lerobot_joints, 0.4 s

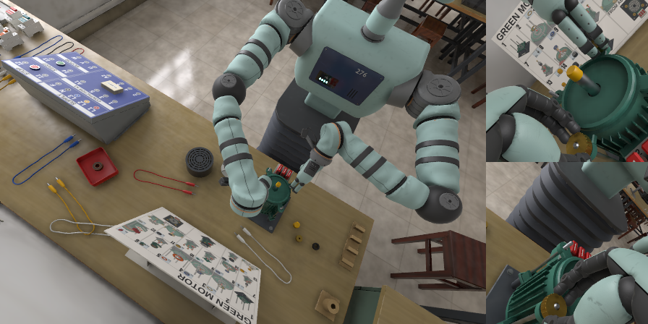R joints 82 22 -71 55 159 -127 -71, 467 -41 975, 0 0 -100, -97 25 0, 20, tips 13 23 104, 20 56 105, 5 55 105. L joints 77 40 -82 132 80 -120 149, 368 53 975, 0 0 -100, -100 -2 0, 20, tips 13 -23 104, 20 -56 105, 5 -56 105. Torso joints 305. Base. Camera 748 -42 1659, -44 -12 -89, -52 84 15
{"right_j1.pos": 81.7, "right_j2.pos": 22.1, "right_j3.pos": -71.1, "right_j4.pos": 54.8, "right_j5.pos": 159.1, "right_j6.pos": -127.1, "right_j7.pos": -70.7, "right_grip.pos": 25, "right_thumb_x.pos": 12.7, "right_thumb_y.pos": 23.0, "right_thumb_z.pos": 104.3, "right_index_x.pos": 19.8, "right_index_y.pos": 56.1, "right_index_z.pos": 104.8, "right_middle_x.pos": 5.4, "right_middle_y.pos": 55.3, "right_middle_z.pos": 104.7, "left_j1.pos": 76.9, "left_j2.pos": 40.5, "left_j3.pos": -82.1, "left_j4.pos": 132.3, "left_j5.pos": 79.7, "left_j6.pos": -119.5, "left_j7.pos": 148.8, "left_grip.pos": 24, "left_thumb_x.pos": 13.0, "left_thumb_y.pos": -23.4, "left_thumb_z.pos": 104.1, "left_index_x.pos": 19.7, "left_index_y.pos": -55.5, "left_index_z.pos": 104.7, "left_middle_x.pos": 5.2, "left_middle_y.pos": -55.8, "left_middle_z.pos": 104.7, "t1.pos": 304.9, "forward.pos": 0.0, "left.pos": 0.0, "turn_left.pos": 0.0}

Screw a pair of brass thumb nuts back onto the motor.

{"right_j1.pos": 75.4, "right_j2.pos": 33.2, "right_j3.pos": -66.7, "right_j4.pos": 71.3, "right_j5.pos": 144.9, "right_j6.pos": -98.9, "right_j7.pos": -53.5, "right_grip.pos": 5, "right_thumb_x.pos": 13.8, "right_thumb_y.pos": 33.4, "right_thumb_z.pos": 101.3, "right_index_x.pos": 19.9, "right_index_y.pos": 52.1, "right_index_z.pos": 103.8, "right_middle_x.pos": 5.4, "right_middle_y.pos": 50.7, "right_middle_z.pos": 103.7, "left_j1.pos": 69.9, "left_j2.pos": 51.4, "left_j3.pos": -76.3, "left_j4.pos": 134.2, "left_j5.pos": 64.0, "left_j6.pos": -85.3, "left_j7.pos": 95.4, "left_grip.pos": 5, "left_thumb_x.pos": 13.3, "left_thumb_y.pos": -33.3, "left_thumb_z.pos": 102.1, "left_index_x.pos": 19.3, "left_index_y.pos": -52.5, "left_index_z.pos": 104.2, "left_middle_x.pos": 5.3, "left_middle_y.pos": -52.6, "left_middle_z.pos": 103.3, "t1.pos": 304.9, "forward.pos": 0.1, "left.pos": 0.0, "turn_left.pos": 0.0}
